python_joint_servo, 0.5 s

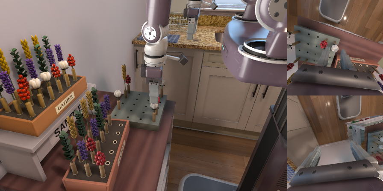R joints 26 2 37 123 0 18 -26, 285 -300 247, 0 0 -100, 0 100 0, 94. L joints -9 24 42 107 -1 7 21, 344 142 143, -1 0 -100, -19 98 1, 36. Torso joints 914. Base. Camera 196 694 511, 27 -80 -54, -95 -32 -1
right.servo_j([0.461, 0.036, 0.642, 2.145, 0.001, 0.320, -0.462])
right.gripper.move(0.094)
left.servo_j([-0.163, 0.427, 0.735, 1.872, -0.016, 0.115, 0.368])
left.gripper.move(0.036)
torso.move(0.914)
base.move(0.000, 0.000, 0.000)

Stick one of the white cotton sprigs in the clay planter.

left.servo_j([-0.162, 0.476, 0.755, 1.838, -0.023, 0.081, 0.373])
